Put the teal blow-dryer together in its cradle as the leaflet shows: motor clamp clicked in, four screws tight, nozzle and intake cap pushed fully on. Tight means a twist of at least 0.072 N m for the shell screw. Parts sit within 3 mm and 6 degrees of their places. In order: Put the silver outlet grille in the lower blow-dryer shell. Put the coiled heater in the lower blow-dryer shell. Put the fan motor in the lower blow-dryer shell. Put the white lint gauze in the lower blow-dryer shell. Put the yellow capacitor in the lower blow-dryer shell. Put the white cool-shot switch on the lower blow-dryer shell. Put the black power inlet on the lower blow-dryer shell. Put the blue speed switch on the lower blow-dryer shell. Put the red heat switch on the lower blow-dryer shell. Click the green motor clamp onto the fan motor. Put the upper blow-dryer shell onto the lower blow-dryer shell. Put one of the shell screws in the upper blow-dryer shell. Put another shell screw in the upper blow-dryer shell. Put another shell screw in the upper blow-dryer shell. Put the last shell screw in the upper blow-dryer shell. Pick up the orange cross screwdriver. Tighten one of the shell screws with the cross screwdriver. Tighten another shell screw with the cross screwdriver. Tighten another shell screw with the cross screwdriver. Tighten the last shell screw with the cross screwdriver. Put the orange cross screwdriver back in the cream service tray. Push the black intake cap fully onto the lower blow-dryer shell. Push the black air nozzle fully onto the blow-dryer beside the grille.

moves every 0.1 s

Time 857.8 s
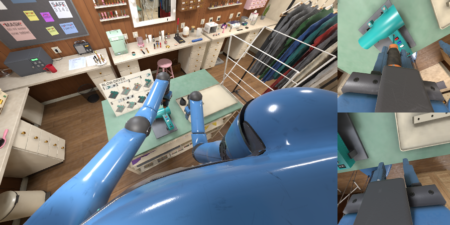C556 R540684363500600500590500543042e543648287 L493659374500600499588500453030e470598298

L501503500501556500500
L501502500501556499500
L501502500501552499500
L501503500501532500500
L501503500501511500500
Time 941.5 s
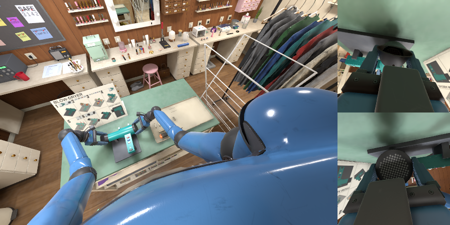C557 R432699345424555467540500408080e519639302 L384698324553581523460500592065e408633256

R497501499495500511500 L502502501504500490500
R497500499495500511500 L503502501505500489500
R498500500497500508500 L502501501504500492500
R499500500
hold
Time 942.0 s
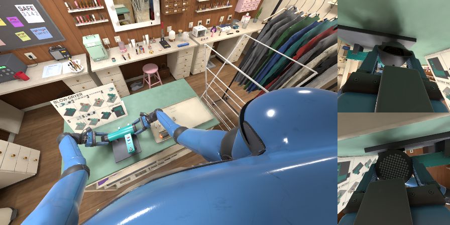C557 R432699344417542464540500408080e518636306 L385698324564572528461500592065e404630257

hold
R498501500500500499500 L503500501
R496501500 L504500502500499501500
R495501500501499499500 L504500502
R494501500 L505500502500499500500
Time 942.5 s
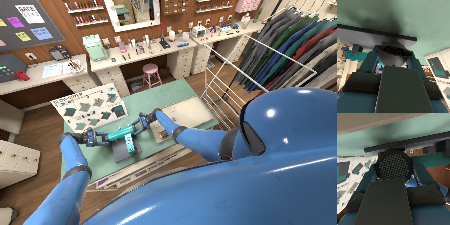C557 R430699344417543463541501409080e517636307 L386698325562573528459499591065e406632257

R494501500500499499500 L505500502499499499500
R495501500 L504501501499499499500
R496501501 L503500501500499500500
R497501500 L502500501
R497501500
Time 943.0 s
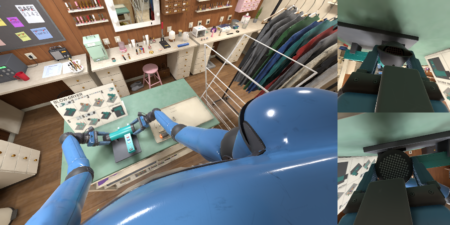C556 R428699344418543462542500409080e515634309 L388698325562573529458500591065e407633256

L503500502
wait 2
R498501500 L502500501
R499501500501500500514 L501500501500500500516
hold
R499501500500500499500
hold
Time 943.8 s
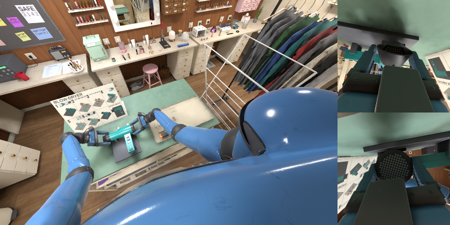C557 R428699344418543462542501409083e515634309 L388698326562573528458500591081e407633256

hold
hold
R502498501 L498499499
R511493504 L492490495
R521488508 L485480492
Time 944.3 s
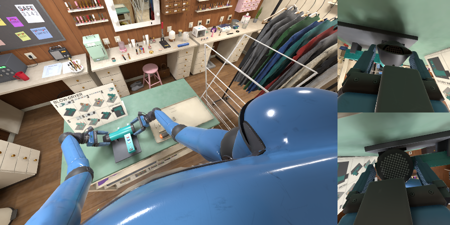C557 R430698345418544462542500409094e517635307 L387697325562573529458500591081e407633255

R527483511 L481474491
R527478512 L480469490
R522469510 L483463491
R516461508 L485459493500499500500
R512463505 L488462496503497502500
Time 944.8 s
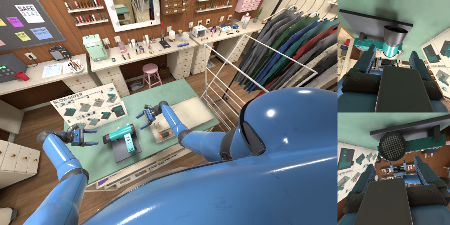C557 R443683351418544463542501409094e525640303 L377678320561573529457500590081e403632253

R508471503 L491470498505495504500
R504483501 L496484499
R501494500 L499495499501499501500
L500500500
hold
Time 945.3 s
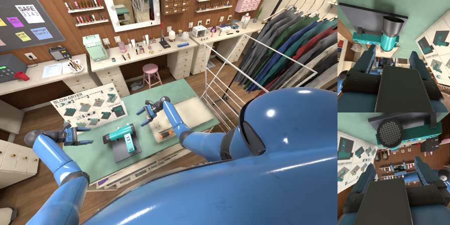C557 R445675352418544462542500409094e527641302 L374670319557574536453493588081e404634251

hold
hold
hold
hold
hold
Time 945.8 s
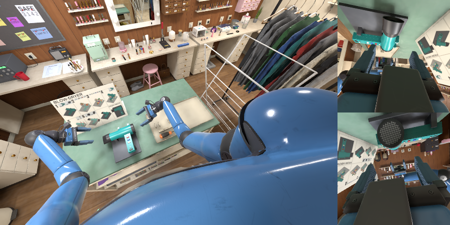C557 R445675352418544462542500409094e527641302 L374670319557574536453493588081e404634251

hold
hold
hold
hold
hold
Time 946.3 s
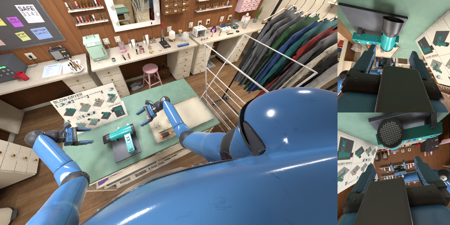C557 R445675352418544462542500409094e527641302 L374670319557574536453493588081e405634250

hold
hold
hold
hold
hold
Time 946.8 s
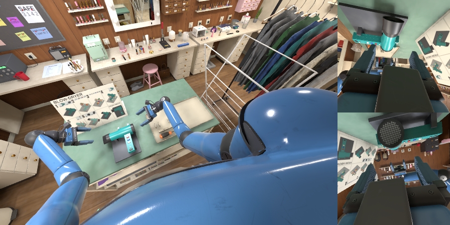C557 R445675352418544462542500409094e527641302 L374670319557574536453493588081e404634250

done
